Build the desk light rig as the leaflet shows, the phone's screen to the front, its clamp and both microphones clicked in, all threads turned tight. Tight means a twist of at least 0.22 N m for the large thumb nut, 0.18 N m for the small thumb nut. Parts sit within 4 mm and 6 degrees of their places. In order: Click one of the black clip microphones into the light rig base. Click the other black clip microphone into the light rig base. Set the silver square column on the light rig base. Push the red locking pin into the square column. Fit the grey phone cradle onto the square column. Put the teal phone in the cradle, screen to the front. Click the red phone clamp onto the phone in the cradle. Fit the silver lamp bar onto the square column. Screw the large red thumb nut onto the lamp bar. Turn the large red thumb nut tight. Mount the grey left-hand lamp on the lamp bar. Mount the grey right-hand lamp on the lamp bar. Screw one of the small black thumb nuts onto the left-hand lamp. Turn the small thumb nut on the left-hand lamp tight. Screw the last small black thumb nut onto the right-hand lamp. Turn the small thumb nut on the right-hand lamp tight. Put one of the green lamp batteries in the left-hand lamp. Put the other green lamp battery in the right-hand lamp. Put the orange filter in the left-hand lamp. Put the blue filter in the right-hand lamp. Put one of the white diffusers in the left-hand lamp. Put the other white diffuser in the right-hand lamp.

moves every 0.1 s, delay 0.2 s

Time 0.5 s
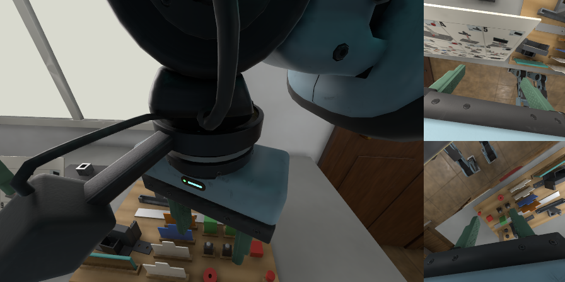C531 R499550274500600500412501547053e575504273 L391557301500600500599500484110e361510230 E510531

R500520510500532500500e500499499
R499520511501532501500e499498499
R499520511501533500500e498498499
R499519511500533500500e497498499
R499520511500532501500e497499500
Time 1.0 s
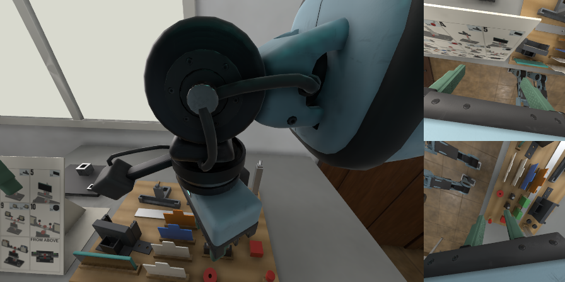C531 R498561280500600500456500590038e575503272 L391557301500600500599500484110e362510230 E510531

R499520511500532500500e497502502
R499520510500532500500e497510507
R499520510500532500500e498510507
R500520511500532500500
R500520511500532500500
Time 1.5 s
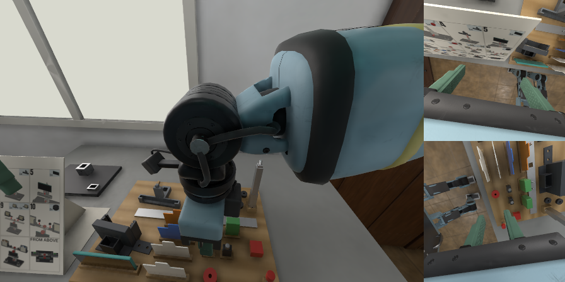C531 R497572285500600500517500598038e573504273 L391557300500600500599500483110e362510230 E510531

R499520510501532500500
R499519510501532500500
R499519511500532500500
R499520511500532500500e490499501
R499520510500533500500
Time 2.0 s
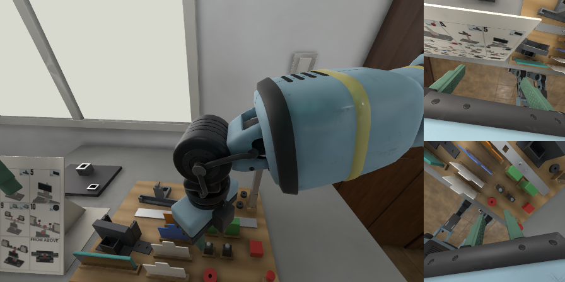C531 R497583292500600500572500570038e570506275 L391557301500600500599500484110e362510230 E510531

R499519511501533500500
R500521510500532500500
R500522510500531501500
R499523508500524501500
R499521505501515500500
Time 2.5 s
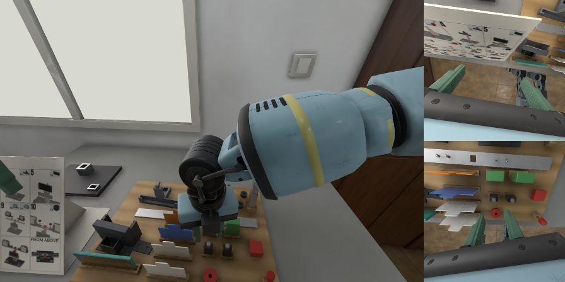C531 R496595297500600499599500515038e564507276 L391557301500600500599500484110e362510230 E510531

R500517502501507500500
R500512501500502500500
R500507500
R500503500
hold
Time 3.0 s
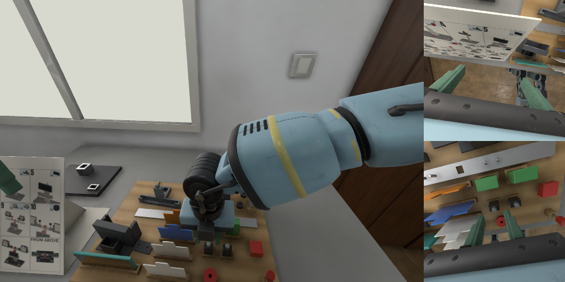C531 R496604299500600500600500494038e561511278 L391557301500600500599500484110e362510230 E510531

hold
R500502500
R501512501501501499500e493502501
R501524502501502499500e490509504
R500526502e491511505
R500522501e494511505
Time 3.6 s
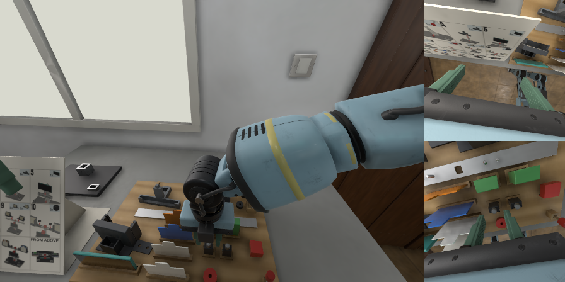C531 R496607300500600500600500494038e559512279 L391557301500600500599500484110e361510230 E510531

R500515500
R500510500
R500505500
hold
hold
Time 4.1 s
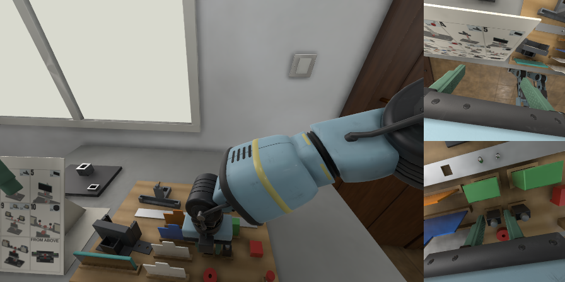C531 R496618300501600501600499493038e556517281 L391557301500600500599500484110e361510230 E510531

R500500500500500500462
hold
hold
hold
hold
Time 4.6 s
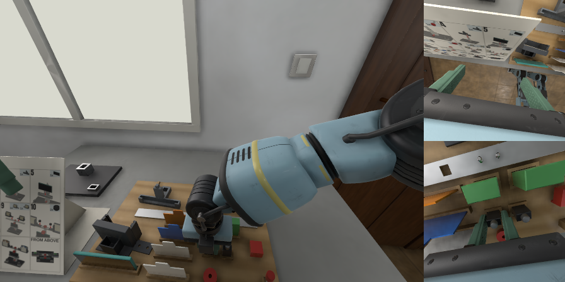C531 R496618300501600501600499493024e556518281 L391557301500600500599500484110e362510230 E510531

hold
R500483500
R500466500
R500457500
R500456500
R500456500
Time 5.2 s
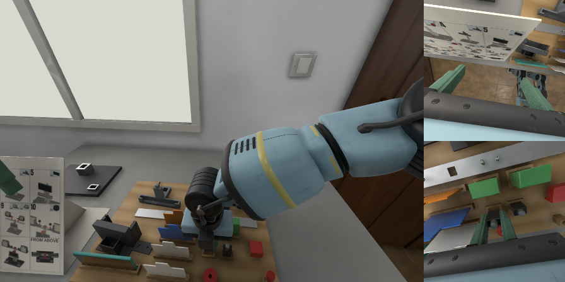C531 R496611300500600501600500492023e558513279 L391557301500600500599500484110e362510230 E510531

R500458500
R500467500e508491494
R500477500e509500499
R500484501
R500490501
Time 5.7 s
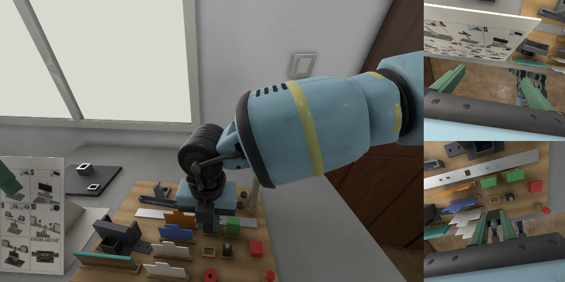C531 R496588300501600501600500493023e563504274 L391557301500600500599500484110e362510230 E510531

R500495500
hold
hold
hold
R500498500 L500498500
R500493500e502499502 L500493500e497499501
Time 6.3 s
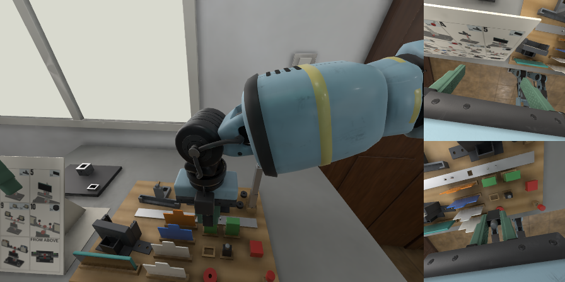C531 R496583300501600501600499493023e565504274 L391557301500600500599500484110e362510230 E510531

R500485500e504495503 L500485499501500500500e495495501
R500479500501500500500e503489501 L500479500e496488501
R500474500e503485499 L500475499e498483501
R500473500e502484498 L500474499e498481501
R500477500e500483498 L500476500501500500500e498481500
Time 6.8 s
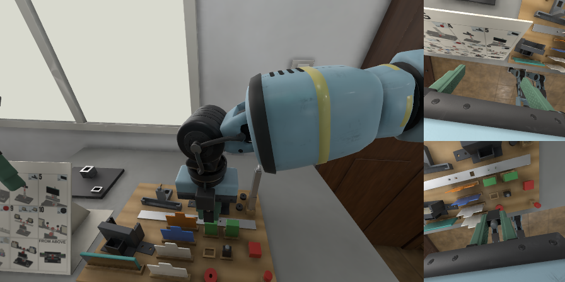C531 R497582302501600502600499493023e567508277 L391556303500600501599501483110e361514232 E510531

R499477500501500500500e500482497 L500477500e498479499
R499478500e499482496 L500478499e499478499
R500479500e499482495 L500479499e499478498
R501481500e499483495 L500481500e499478498
R500479500e498482493 L500480500e500476497
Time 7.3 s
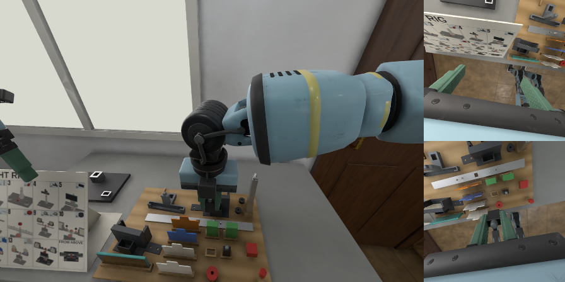C531 R498582309501600503600499493023e568512281 L392556308500600502599501483110e361517238 E510531

R500480500e498483493 L500480499e500476497
R500482499e498486492 L499481500e501475497
R500483499e497488492 L499483501e502473498
R500489500e495492491 L500488501e504472499
R500497501499500500500e496498494 L501495502499500500500e504479501
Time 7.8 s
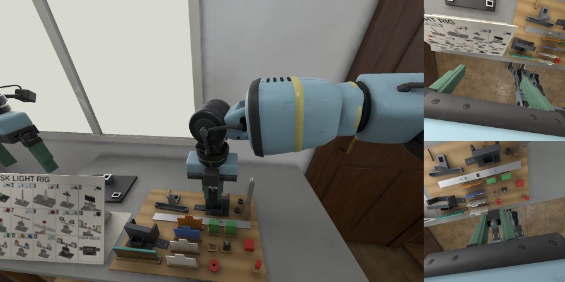C531 R499584318501600503600499493023e569516287 L393559318500600502599501483110e363517247 E510531

R500504501498500500500e498505499 L501503502498500500500e502492504
Re501507503
R500498501
hold
L500497499
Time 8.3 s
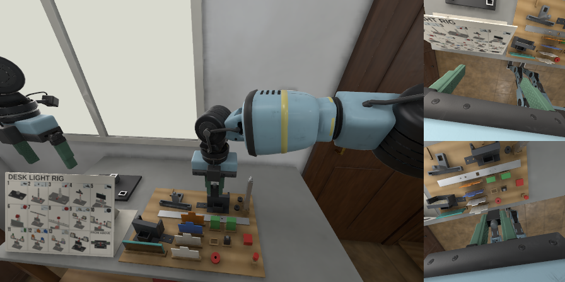C531 R500590325501600500600499493023e569521292 L395564326500600499599500483110e365514255 E510531

B500502501
B502507506
B505515511
B506521515
B506521515
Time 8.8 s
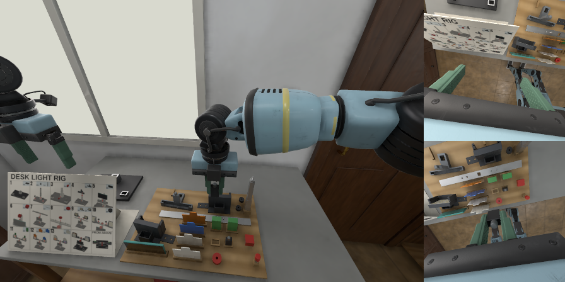C531 R500589325500600501600500493023e569521292 L395563326499600500599501483110e365514255 E510531

B505515511
hold
B500500501
B500500501
B500501502
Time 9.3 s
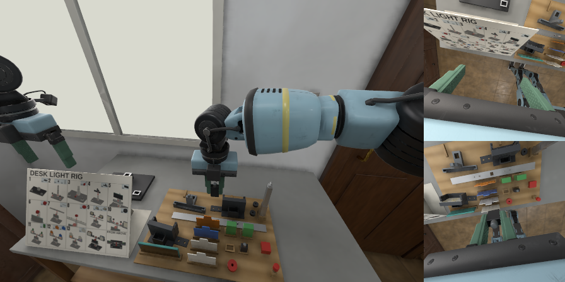C531 R501589325501600501600499493023e569521292 L395563326500600500599500483110e366514255 E510531

B501503502
B501505503
B502505504
B502505504
B502506504
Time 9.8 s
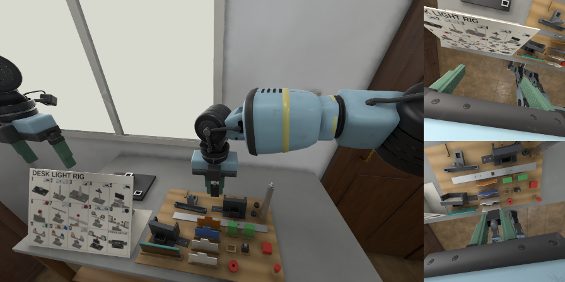C531 R500589325501600501600499493023e569521292 L395563326500600500599500483110e366514255 E510531

B502507505
B502508506
B502509506
B503509506
B503509507
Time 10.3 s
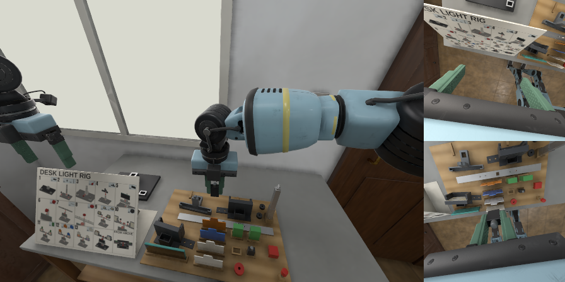C531 R500589325501600501600499493023e570521292 L395563326500600500599500483110e366514255 E510531

B503509508
B503509507
B503510507
B503510508
B503510508
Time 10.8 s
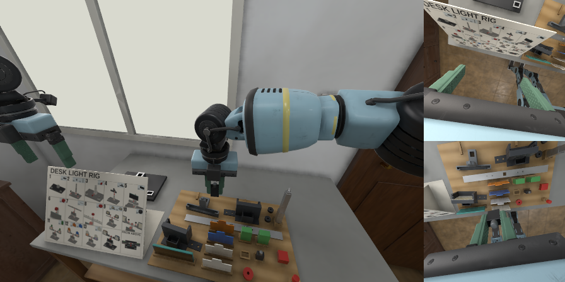C531 R500589325501600501600499493023e570521292 L395563326500600500599500483110e366514255 E510531

B503510507
B503510507
B503510508
B503510507
B503509507
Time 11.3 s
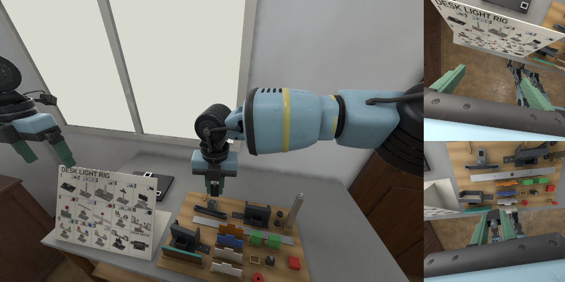C531 R500589325501600501600499493023e570521291 L395563326500600500599500483110e366514255 E510531

B502509507
B502508506
B502508505
B503507506
B502506505
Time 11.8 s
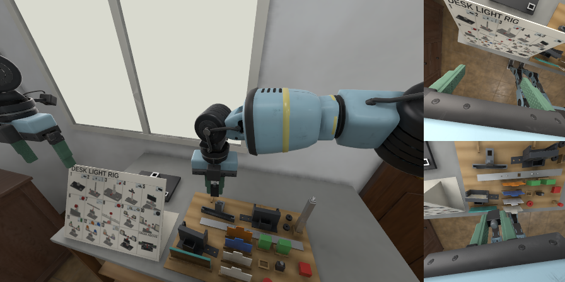C531 R500589325501600501600499493023e569521292 L395563326500600500599500483110e366514255 E510531

B502506504
B502506504
B501504504
B501503503
B501503502
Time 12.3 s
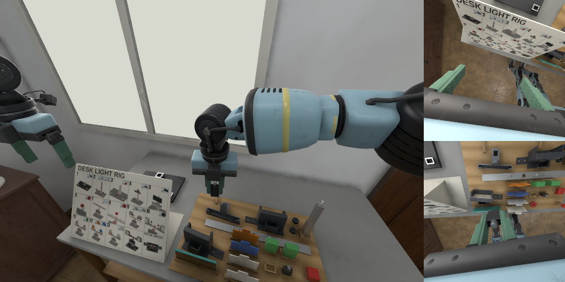C531 R500589325501600501600499493023e569521292 L395563326500600500599500483110e366514255 E510531

hold
hold
hold
hold
hold
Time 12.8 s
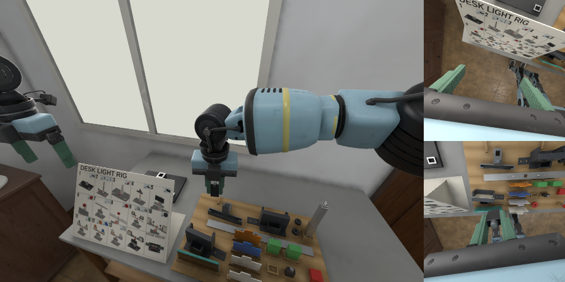C531 R500589325501600501600499493023e569521292 L395563326500600500599500483110e365514255 E510531

hold
hold
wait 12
E493502
E471506
E439512
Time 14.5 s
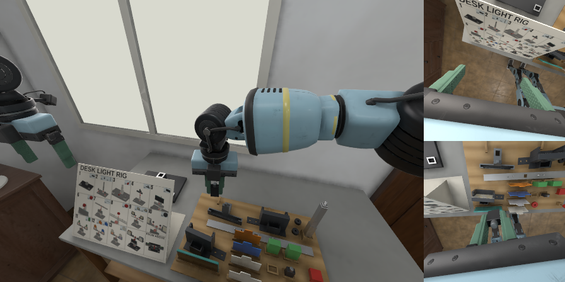C531 R500589325501600501600499493023e569521292 L395563326500600500599500483110e365514255 E510531

E406519
E380524
E366528
E365528
E377525
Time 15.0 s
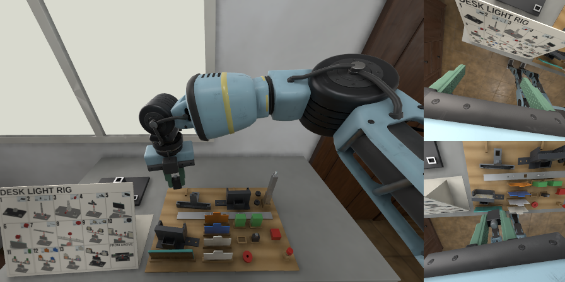C535 R467587320500600501596499528023e542519312 L367561284500600500598500518110e364513207 E489535

E401520
E436513
hold
hold
hold
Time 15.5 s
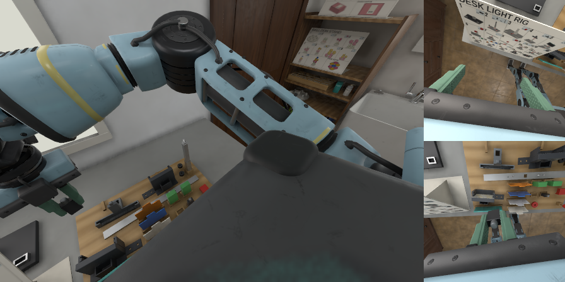C542 R419584285500600501562499578023e485517323 L359558198500600500569500572110e401510133 E454543

hold
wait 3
B500502501
B501506504
B502511508
B502517513
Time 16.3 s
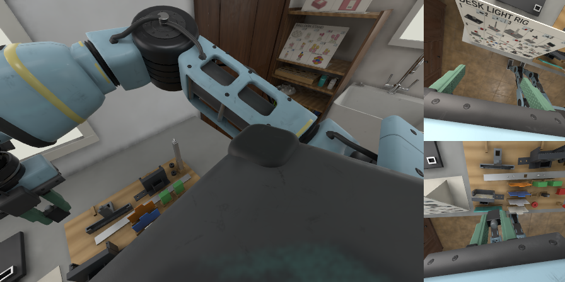C543 R417584281500600501559499581023e481516322 L361558192500600500566500575110e405510129 E451543

B503522516
B503526519
B504529521
B504532523
B504534525
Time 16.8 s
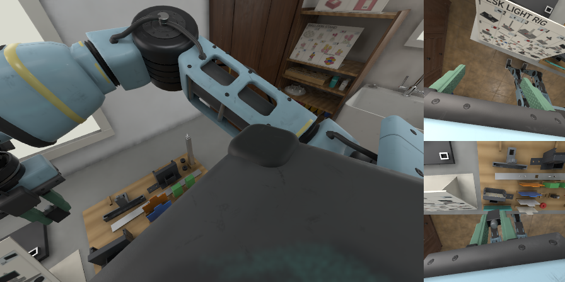C543 R417584281500600501559499581023e481516322 L361558192500600500566500575110e406510129 E451543

B504535526
B504535525
B504535525
B504534525
B504531523
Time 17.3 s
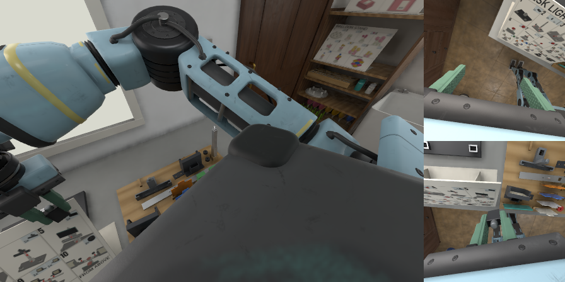C543 R417584281500600501559499581023e481516322 L361558192500600500566500575110e406510129 E451543

B504528520
B503525518
B503520515
B502515511
B501510507
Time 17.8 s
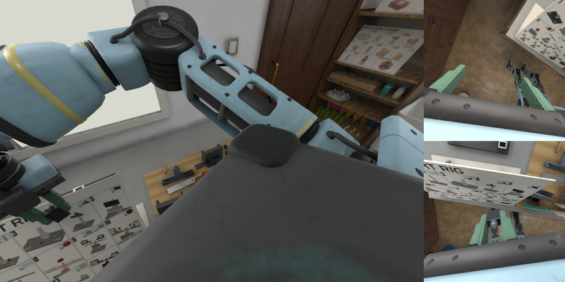C543 R417584281500600501559499581023e482516322 L361558192500600500566500575110e406510129 E451543

B501505504
B501503502
B503506505
B506512509
B508518514
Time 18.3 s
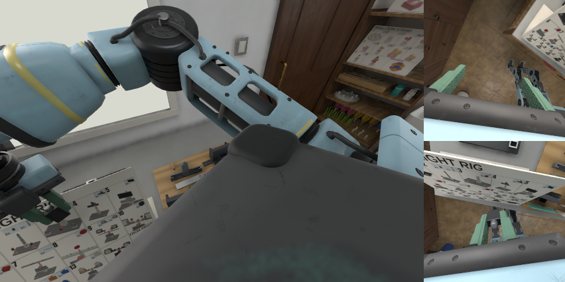C543 R417584281500600501559499581023e481516322 L361558192500600500566500575110e406510129 E451543

B510523518
B512527522
B514530524
B515533526
B516535528
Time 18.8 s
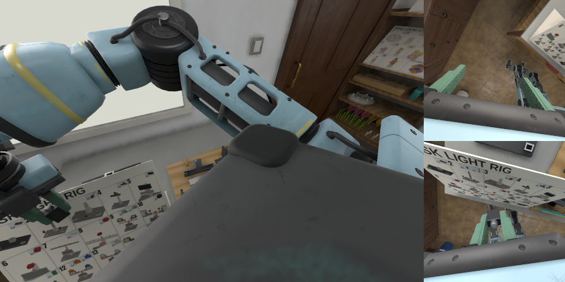C543 R417584281500600501559499581023e481516322 L361558192500600500566500575110e406510129 E451543

B516535528
B516535528
B515534527
B514532525
B513529523
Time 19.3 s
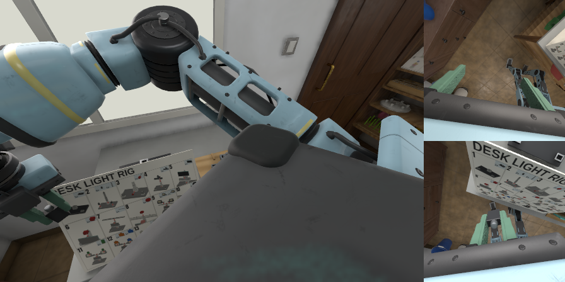C543 R417584281500600501559499581023e482516322 L361558192500600500566500575110e406510129 E451543

B511524520
B509520516
B507515512
B504509508
B502504503
